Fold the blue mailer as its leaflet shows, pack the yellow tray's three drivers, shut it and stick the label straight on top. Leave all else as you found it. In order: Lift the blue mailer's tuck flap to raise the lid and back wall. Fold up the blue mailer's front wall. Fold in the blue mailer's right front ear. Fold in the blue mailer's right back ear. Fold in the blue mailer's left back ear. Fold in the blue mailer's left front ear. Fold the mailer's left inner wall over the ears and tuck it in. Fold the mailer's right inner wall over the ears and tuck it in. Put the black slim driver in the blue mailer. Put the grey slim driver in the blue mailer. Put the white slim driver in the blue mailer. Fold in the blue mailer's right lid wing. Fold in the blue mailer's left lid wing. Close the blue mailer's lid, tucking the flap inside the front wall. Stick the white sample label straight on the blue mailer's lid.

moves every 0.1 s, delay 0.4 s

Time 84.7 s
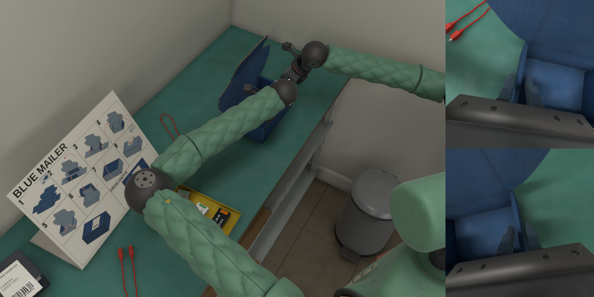C551 R556764544456586528553500585024e701738499 L527765497456586528554500584024e460722393

R498491512501482504500e494503502 L488499458495518499500e473500463
R498490512501481504500 L488498458495519498505e474503461
R498490512501481504500e492499503 L487498459495518498500e475503459
R497492511501482504505e485509505 L486500458495518499500
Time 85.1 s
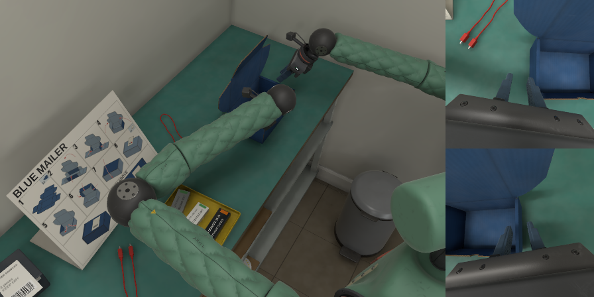C551 R557758547448583518535502594034e703736499 L524761483463587532570503571030e452719384

R497492512500482504500 L487500458495518499500
R497490512500482504503 L487497459496518498504
R498491512501481504500 L487498458496518498500
R498490511501482504500 L487499458495518499503
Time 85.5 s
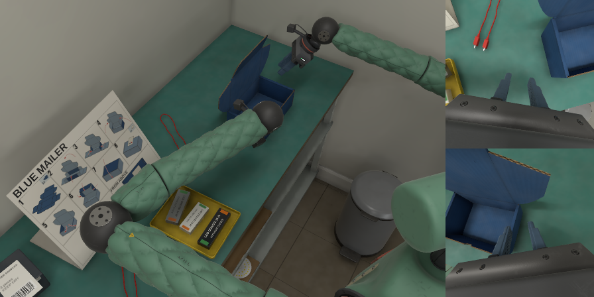C551 R556755551441580505511502599034e703735499 L520760468473590535585505553035e440718367

R498490511501482504500 L487499459495518499500
R498491511501482504505 L487499458495518499500
R499491511501482504500 L487498458496518499500e488501453
R499491511501482504503 L487498457496518499504e490500452
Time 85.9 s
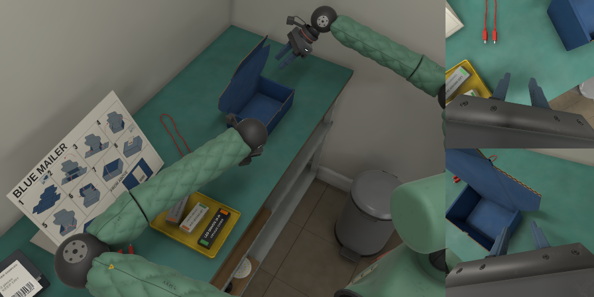C551 R555752557437577489484501599042e696738501 L514760450484592535596506528039e430720347

R499490511501482504500 L487498458495518498500e492501453
R499491512501482504500 L486499457495518498503
R499491513501482504500 L487498457495518499500
R498492512501482504504 L487499457495518499500
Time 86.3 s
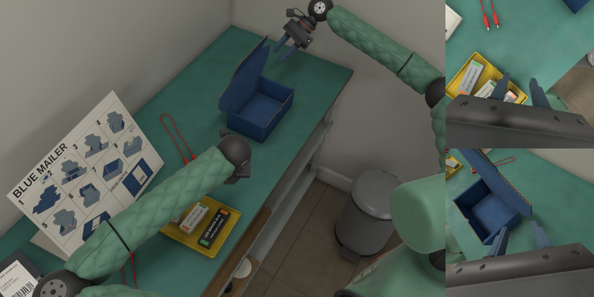C551 R555748563438573470455498589050e687740504 L508760431495595532600506497046e424720326

R495492514501483503500 L487500459496518499500
R489494515501486502500 L488504464496516499500
R476497519500492502500 L494520477497511499500
R466501521500497501500e431483501 L500533492498506499503e500514496
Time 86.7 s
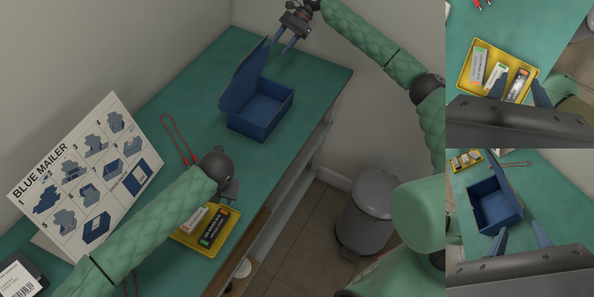C551 R554744569443569455433494574054e674739506 L502760413504597525596503471049e422720304

R474502514e448485501 L501525500499502500500
R490499505501500499500 L500508500
L502498499
hold
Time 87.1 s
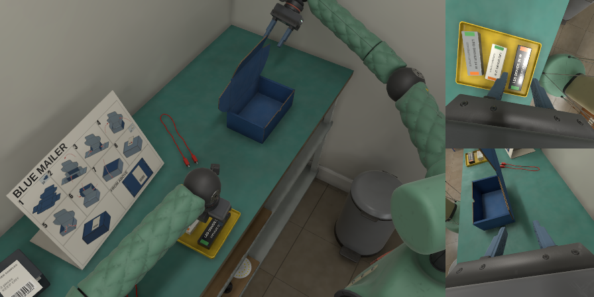C551 R549743575449567446422491562054e655735509 L498763401510598519588500453049e422722287

hold
hold
hold
L500499499
